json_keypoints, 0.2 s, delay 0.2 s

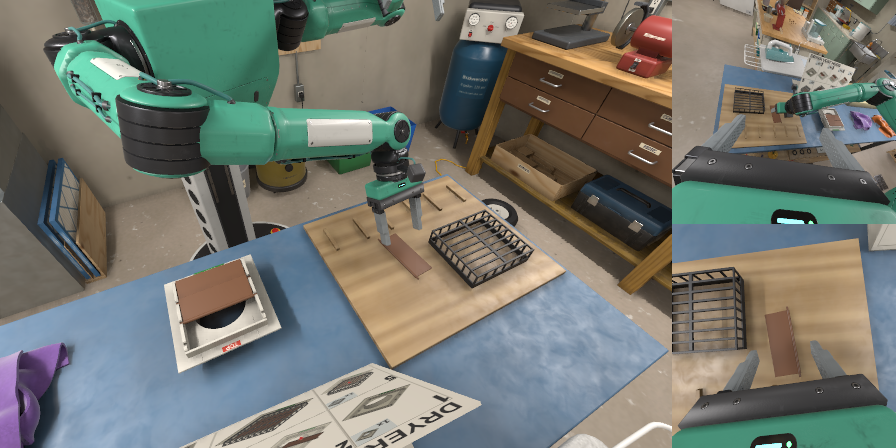R 657 40 934, 42 -12 -90, -26 -97 0, 76. L 454 283 1275, 63 -59 -51, -58 -79 21, 110. Camera 878 -409 1430, -48 52 -71, 73 68 1
{"right": {"points": [605.8, 54.3, 1041.5, 668.9, 86.8, 933.4, 644.2, -5.9, 933.7]}, "left": {"points": [379.1, 354.2, 1335.6, 417.0, 231.8, 1288.5, 491.8, 334.6, 1261.3]}}

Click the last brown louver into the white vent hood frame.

{"right": {"points": [605.3, 55.4, 1038.2, 668.2, 89.0, 930.4, 645.3, -4.1, 930.7]}, "left": {"points": [378.6, 353.9, 1335.9, 416.6, 231.6, 1288.7, 491.5, 334.3, 1261.7]}}
